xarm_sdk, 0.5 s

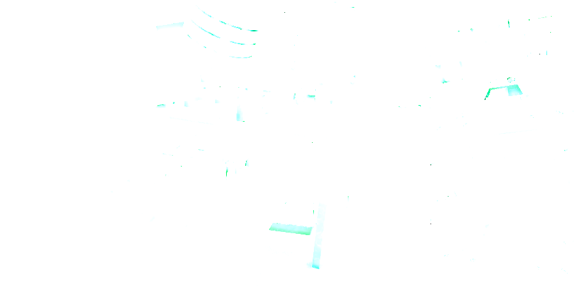R 432 -89 179, 0 0 -100, 0 -100 0, 128. L 348 314 161, 1 0 -100, 45 -90 1, 111. Base. Camera -231 837 403, 73 -58 -36, -62 -79 1
right.set_servo_cartesian([431.5, -89.3, 178.9, 180.0, 0.1, -0.1])
right.set_gripper_position(850)
left.set_servo_cartesian([347.9, 313.9, 160.6, 179.6, -0.2, 26.4])
left.set_gripper_position(737)
base.move(0.0, 0.0, 0.0)

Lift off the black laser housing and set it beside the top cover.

right.set_servo_cartesian([431.5, -89.4, 179.0, 180.0, 0.1, -0.1])
left.set_servo_cartesian([358.0, 288.3, 216.4, 179.7, -0.2, 26.5])
left.set_gripper_position(684)
base.move(-0.1, 0.0, 0.0)
